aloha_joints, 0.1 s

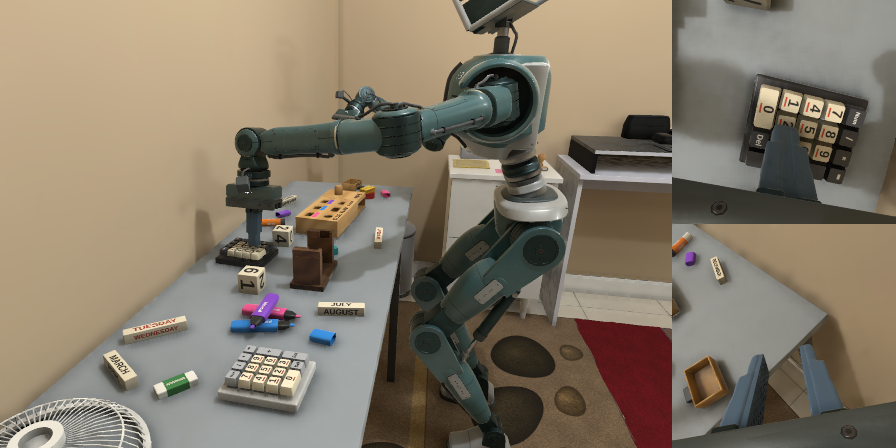R joints 30 41 -6 98 -100 83 -37, 535 -265 144, 43 63 -64, 82 -57 0, 29. L joints 80 55 -86 65 -102 84 96, 540 466 48, 0 15 -99, 100 -10 -1, 0. Torso joints 330. Base. Camera 163 1322 426, 21 -91 -35, -98 -22 0
[1.391, 0.953, -1.509, 1.135, -1.774, 1.472, 1.671, 0.00, 0.524, 0.723, -0.101, 1.702, -1.753, 1.441, -0.646, 0.26, 0.330, 0.000, 0.000, 0.000]

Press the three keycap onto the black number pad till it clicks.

[1.364, 0.943, -1.512, 1.115, -1.776, 1.444, 1.666, 0.00, 0.529, 0.720, -0.106, 1.698, -1.757, 1.441, -0.645, 0.26, 0.330, 0.000, 0.000, 0.000]
